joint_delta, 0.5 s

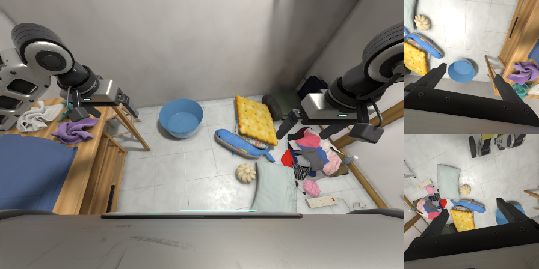R joints 96 77 -95 136 -88 90 -121, 301 -270 251, 0 0 -100, 0 100 0, 110. L joints 40 57 -33 125 66 -107 49, 390 269 233, 17 1 -98, -1 100 1, 110. Torso joints 459. Base. Head 0 58. Camera 109 -1 558, 53 0 -85, 0 -100 0

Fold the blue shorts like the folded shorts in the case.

R500500500502500500501500 B612518681
